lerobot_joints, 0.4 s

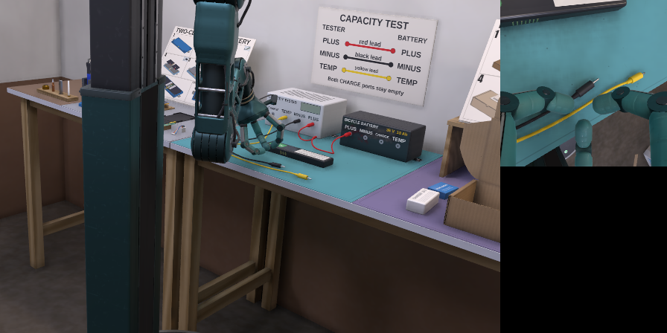R joints -92 -3 129 -15 -94 149, 176 289 42, 52 -11 -85, 23 -94 26, 23, tips 0 -20 136, 17 10 137, -17 10 137. Torso joints 641. Base. Camera 354 -1216 512, -14 94 -32, 98 17 7
{"j1.pos": -91.6, "j2.pos": -3.3, "j3.pos": 128.9, "j4.pos": -15.3, "j5.pos": -93.7, "j6.pos": 148.7, "grip.pos": 16, "thumb_x.pos": 0.0, "thumb_y.pos": -20.2, "thumb_z.pos": 136.5, "index_x.pos": 17.0, "index_y.pos": 9.8, "index_z.pos": 136.5, "middle_x.pos": -17.5, "middle_y.pos": 10.1, "middle_z.pos": 136.6, "t1.pos": 641.0, "forward.pos": 0.0, "left.pos": 0.0, "turn_left.pos": 0.0}

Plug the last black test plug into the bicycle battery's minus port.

{"j1.pos": -87.6, "j2.pos": -5.1, "j3.pos": 124.6, "j4.pos": -14.3, "j5.pos": -87.4, "j6.pos": 148.8, "grip.pos": 13, "thumb_x.pos": 0.0, "thumb_y.pos": -19.0, "thumb_z.pos": 137.0, "index_x.pos": 16.0, "index_y.pos": 8.7, "index_z.pos": 137.0, "middle_x.pos": -15.6, "middle_y.pos": 9.0, "middle_z.pos": 136.8, "t1.pos": 641.0, "forward.pos": -0.1, "left.pos": 0.0, "turn_left.pos": 0.0}
